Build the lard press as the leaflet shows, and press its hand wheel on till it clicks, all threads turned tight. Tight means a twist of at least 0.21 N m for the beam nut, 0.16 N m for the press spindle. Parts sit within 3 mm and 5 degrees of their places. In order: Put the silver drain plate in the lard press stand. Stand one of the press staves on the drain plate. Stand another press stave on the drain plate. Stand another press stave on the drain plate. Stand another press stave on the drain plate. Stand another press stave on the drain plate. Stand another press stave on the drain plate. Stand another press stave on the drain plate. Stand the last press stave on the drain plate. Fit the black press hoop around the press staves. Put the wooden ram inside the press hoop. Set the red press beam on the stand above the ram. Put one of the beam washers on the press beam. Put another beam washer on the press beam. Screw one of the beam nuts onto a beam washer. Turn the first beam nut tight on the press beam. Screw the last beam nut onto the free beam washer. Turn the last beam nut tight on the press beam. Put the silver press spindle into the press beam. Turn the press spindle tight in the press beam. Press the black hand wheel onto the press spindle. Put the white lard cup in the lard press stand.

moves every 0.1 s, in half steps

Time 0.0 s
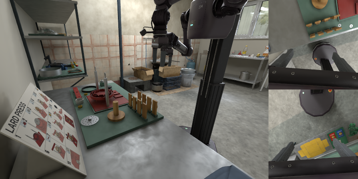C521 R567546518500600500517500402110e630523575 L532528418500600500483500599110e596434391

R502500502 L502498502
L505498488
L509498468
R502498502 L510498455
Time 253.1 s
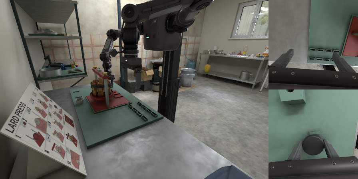C521 R437603531500600500585500552056e445484586 L496548394500600500448500585110e567455400

R502430496
R501404488e499454516
R503388480500500500500e498450510
R503384468e496452496
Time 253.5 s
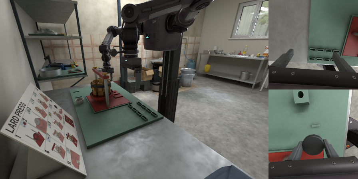C521 R437584528500600499585501553056e445474591 L496548394500600500448500585110e567455400

R502388460e495456482
R502392448e493458468
R501398438e490456452
R503404430e493432432
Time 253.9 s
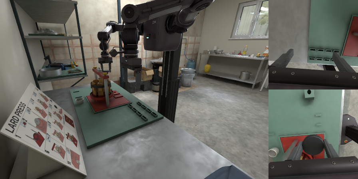C521 R437560517500600500585500552056e444464586 L496548394500600500448500585110e567455400

R502410422e498422422
R502418418e504436418
R502424410e512438409
R502434404e522440401
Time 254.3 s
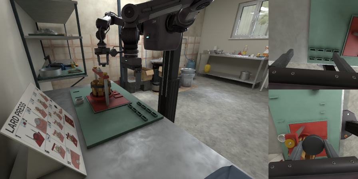C521 R437541498500600500585500552056e445448568 L496548394500600500448500585110e567455400

R501442398e527454397
R501454394
R501472396
R502504420
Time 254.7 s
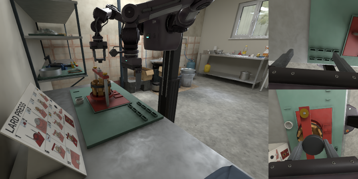C521 R438531474500600500585500552056e451442545 L497548394500600500448500585110e567455400

R502524450
R499520480
hold
hold
